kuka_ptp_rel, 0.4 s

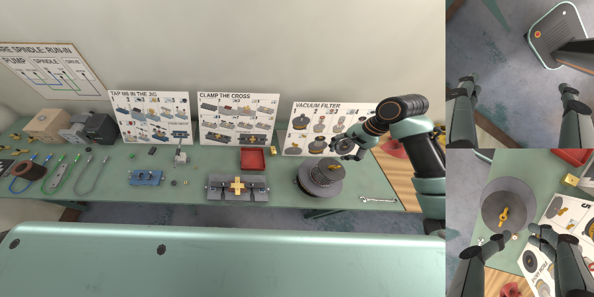R joints 12 56 106 60 -108 -13, 441 -454 1101, 3 1 -100, 89 46 3, 27, tips 0 -22 145, 12 21 146, -12 22 146. L joints -58 32 123 18 -62 69, 108 330 832, 0 0 -100, -64 -77 0, 126, tips 0 75 145, 12 -74 147, -12 -74 147. Torso joints 861. Base. Camera 121 2 1609, 54 2 -84, 3 -100 0

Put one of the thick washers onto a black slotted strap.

R: PTP_REL {A1 -1.59, A2 0.95, A3 -16.16, A4 -2.90, A5 8.81, A6 -14.75}
R: GRIP(27.4)
L: PTP_REL {A1 0.05, A2 0.03, A3 -0.02, A4 0.06, A5 -0.04, A6 0.00}
